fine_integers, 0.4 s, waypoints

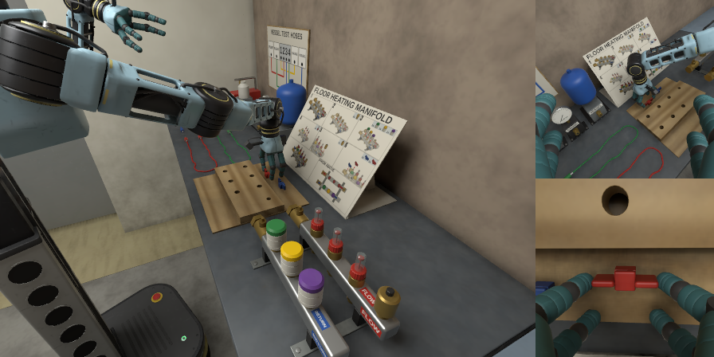R 585 -171 20, -3 -6 -100, 35 93 -7, 52, tips 18 -34 131, 19 34 131, -19 30 131, -19 -30 131. L 398 156 449, 54 -72 -44, -84 -49 -24, 112, tips 19 66 131, 19 -66 131, -19 -66 131, -19 66 131. Base. Camera 24 -773 514, 56 63 -54, 73 -68 -4
58494,-17120,1967,-5591,-30723,1024,5185,1835,-3372,13146,1857,3434,13116,-1857,3047,13114,-1857,-3029,13097,39816,15551,44869,19925,-13471,14280,11170,1858,6611,13104,1857,-6616,13100,-1857,-6616,13100,-1857,6614,13101,0,0,0

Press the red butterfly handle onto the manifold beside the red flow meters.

57860,-19264,3967,-5610,-30741,963,3469,1835,-2407,12922,1857,2029,12923,-1857,2102,12901,-1857,-2063,12884,39829,15465,44875,19922,-13478,14289,11170,1858,6612,13103,1857,-6616,13100,-1857,-6616,13100,-1857,6616,13100,-3,0,0
